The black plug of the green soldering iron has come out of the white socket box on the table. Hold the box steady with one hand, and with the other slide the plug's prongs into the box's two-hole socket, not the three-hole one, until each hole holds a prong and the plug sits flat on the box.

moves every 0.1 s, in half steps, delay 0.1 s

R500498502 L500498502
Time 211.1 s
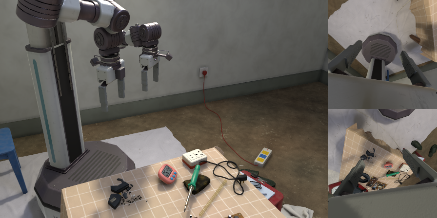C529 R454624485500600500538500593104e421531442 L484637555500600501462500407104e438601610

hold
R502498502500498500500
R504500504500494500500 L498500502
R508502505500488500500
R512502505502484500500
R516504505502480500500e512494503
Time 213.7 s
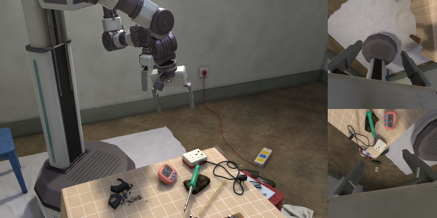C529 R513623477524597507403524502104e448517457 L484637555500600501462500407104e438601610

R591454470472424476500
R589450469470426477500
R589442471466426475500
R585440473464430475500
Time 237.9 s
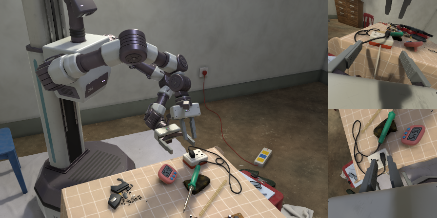C529 R525667492518580443405499468026e469576508 L518686509553504415415500447103e505658619

L498500500
R498500500
hold
hold
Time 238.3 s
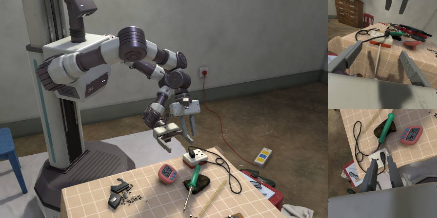C529 R525666492518580443405499468026e469576508 L518686509553504415415500447103e505658619

hold
hold
hold
hold
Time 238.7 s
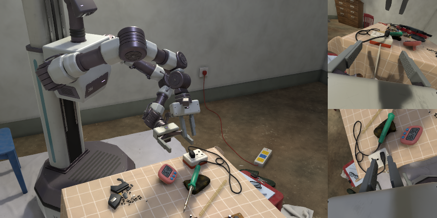C529 R525666492518580443405499468026e469576508 L518686509553504415415500447103e505658619

hold
hold
hold
hold
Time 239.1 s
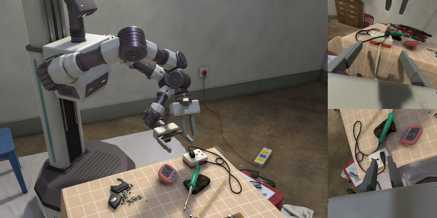C529 R525666492518580443405499468026e469576508 L518686509553504415415500447103e505658619

done
